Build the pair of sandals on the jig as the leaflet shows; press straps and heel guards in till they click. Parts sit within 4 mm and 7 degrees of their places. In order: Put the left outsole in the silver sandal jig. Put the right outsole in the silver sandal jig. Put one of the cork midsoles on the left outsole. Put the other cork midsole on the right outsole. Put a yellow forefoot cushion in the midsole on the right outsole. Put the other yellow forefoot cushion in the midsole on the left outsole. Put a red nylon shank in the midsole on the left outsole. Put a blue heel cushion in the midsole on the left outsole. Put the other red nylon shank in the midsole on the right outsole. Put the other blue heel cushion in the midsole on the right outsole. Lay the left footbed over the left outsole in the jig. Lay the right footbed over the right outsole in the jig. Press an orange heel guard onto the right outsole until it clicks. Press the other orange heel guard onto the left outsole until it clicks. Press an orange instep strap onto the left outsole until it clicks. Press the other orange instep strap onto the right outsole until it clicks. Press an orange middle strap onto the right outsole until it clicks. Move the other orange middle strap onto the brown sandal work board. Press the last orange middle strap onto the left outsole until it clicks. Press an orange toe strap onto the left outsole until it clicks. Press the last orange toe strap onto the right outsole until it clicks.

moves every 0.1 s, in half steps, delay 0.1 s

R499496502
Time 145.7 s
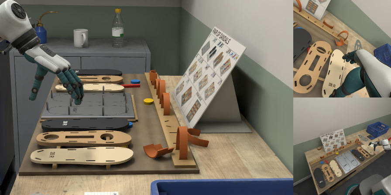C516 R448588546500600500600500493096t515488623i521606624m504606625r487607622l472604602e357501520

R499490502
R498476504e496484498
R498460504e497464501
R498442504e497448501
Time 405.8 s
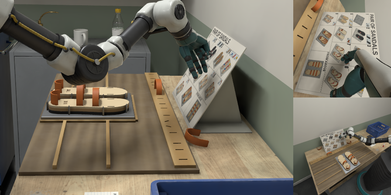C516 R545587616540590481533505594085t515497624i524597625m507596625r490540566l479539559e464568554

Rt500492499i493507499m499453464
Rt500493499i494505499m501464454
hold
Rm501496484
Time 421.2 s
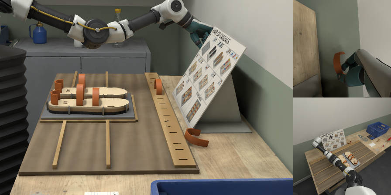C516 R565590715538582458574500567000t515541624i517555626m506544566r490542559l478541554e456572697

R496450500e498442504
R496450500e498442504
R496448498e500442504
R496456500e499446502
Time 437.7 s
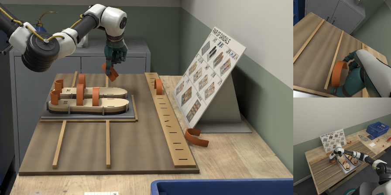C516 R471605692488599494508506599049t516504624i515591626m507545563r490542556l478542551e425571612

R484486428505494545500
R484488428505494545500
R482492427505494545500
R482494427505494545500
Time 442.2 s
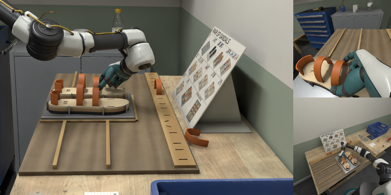C516 R463613661432573496493499600048t519505625i517590626m507545563r490543556l478542551e429562608

R496526500
R494530499
R494534499
R501498503500500500500
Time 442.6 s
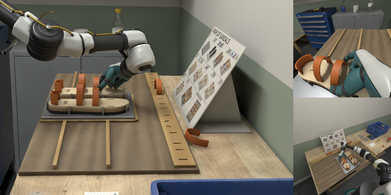C516 R464614661432573496493498600048t521505625i517590626m507545563r490543556l478542551e429563610

hold
hold
Rt500543492
hold
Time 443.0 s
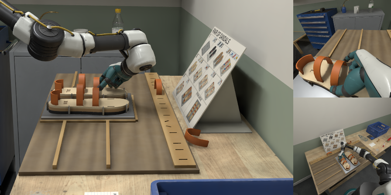C516 R464613661432573496492497600048t520505625i516590625m507545563r490543556l478542551e429563610

hold
R499498502t499535495i502466496
R497494501t499513500i500487500
Rt500499500i500501500
Rt501497500i500503500
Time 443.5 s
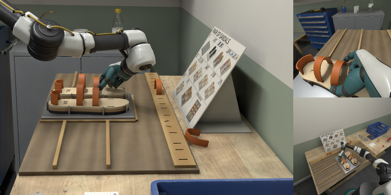C516 R464613661432573496492498600048t519505625i516591625m507545563r490543556l478542551e429563609

Rt501496500i500505500
Rt498491500i499507500m500499505r500499504l500499501
Rt496494500i499505500m500499506l501497503
Rt496497500i499500500m500500506r500497504l501497504
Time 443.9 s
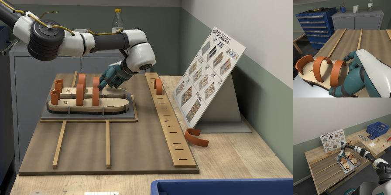C516 R464613661432573496493498600057t520499625i516597625m507545564r490542557l478542552e429563609

Rm500500506r500499505l500499505
R497496501t499501500m500499505r500499505l500500504
R497492501t499495499i500506499m500499504l500500503
R503470499499502497500i500506499
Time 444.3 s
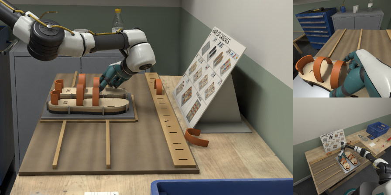C516 R464613661432573496493498600060t516496625i515597626m507544572r490540563l479539557e429563609

R512448493498504495500r500500501l500500502
R538444481497508488500t500499500
R559458469498512481500
R565480467497514479500
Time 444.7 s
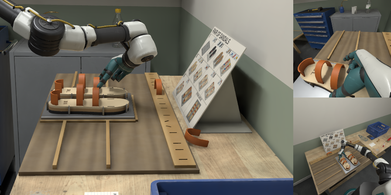C516 R467606659435576497495499600067t515491624i515603625m507543574r490540565l479539559e430558605

R553498472498512481500
R529506485499508488500
hold
hold
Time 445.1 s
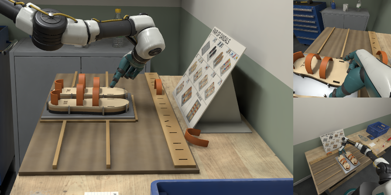C516 R479605654444583501503500600067t515491624i515603625m507543574r490540566l479539560e432554606

R496496500498500499500
hold
hold
B503498502
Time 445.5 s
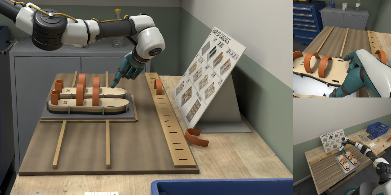C516 R479605654444583501503501600067t515491624i515603625m507543574r490540566l479539560e432554606

B511493510
B522485520
B532479528
B540475534
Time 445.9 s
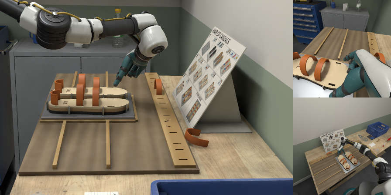C516 R482604659445583500501501600067t515491624i515603625m507543574r490540566l479539560e439554611

B543473537
B540474536
B535477531
B526483523
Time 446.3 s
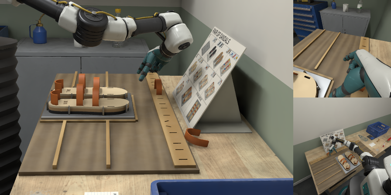C516 R503606685444583494491501600067t515491624i515603625m507543574r490540566l479539560e461554630

B514491512
hold
hold
hold
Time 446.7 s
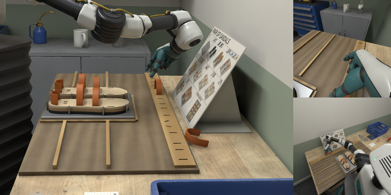C516 R509605695445583491486501599067t515491624i515603625m507543574r490540566l479539560e471553638

hold
hold
hold
hold
